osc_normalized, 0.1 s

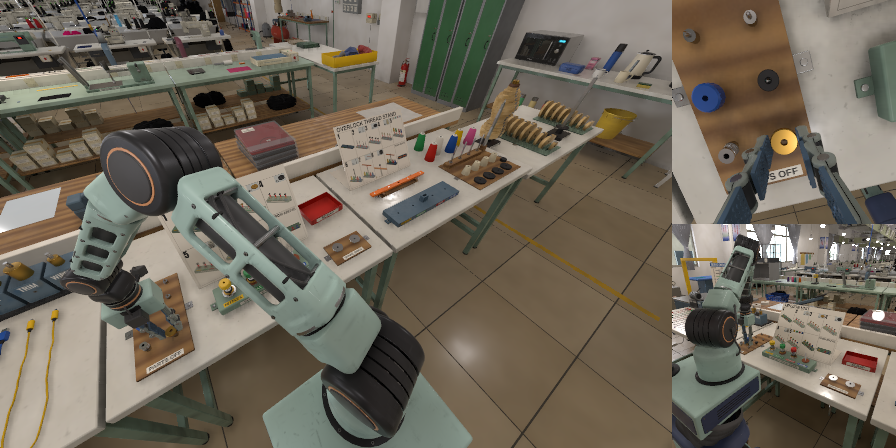R 458 331 56, 1 0 -100, -1 -100 0, 31. Base. Camera -13 90 725, 58 -39 -71, -56 -83 0

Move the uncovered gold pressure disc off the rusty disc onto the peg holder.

[-0.001, 0.002, -0.028, 0.000, 0.000, 0.000, 0.59, 0.000, 0.000, 0.000]
